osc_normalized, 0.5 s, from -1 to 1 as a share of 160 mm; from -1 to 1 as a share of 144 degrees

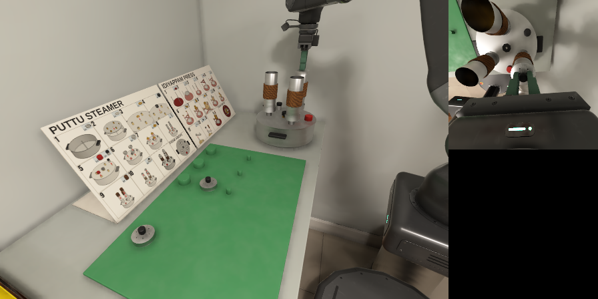R 567 -349 291, 1 -1 -100, 23 -97 1, 16. Base. Camera 254 604 468, 53 -68 -50, -80 -59 -4

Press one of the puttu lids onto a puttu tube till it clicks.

[0.006, -0.002, 0.076, 0.001, 0.002, 0.000, 0.41, 0.000, 0.000, 0.000]
